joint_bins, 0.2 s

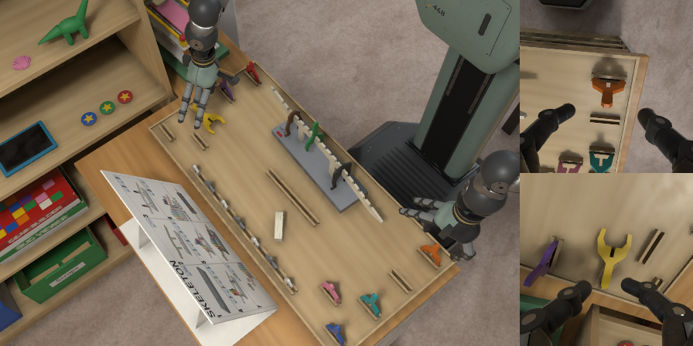R joints 107 44 -118 81 -74 10 98, 616 -354 116, 8 -4 -100, 87 49 5, 30, tips 0 -25 145, 23 103 129, 0 23 147, -23 103 129. L joints 117 65 -120 126 -75 3 59, 441 314 123, 9 -4 -100, 0 100 -4, 66, tips 0 43 145, 23 -102 130, 0 -41 147, -23 -102 129. Torso joints 683. Base. Camera 971 438 1258, -25 -40 -88, -79 61 -5

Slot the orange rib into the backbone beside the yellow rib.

116 123 130 100 128 130 150 60 128 128 128 128 128 128 128 128 128 128 128 128 128 128 128 128 128 128 128 135 128 128 128 128 128 128 128 128 128 128 128 128 128 128 128 128
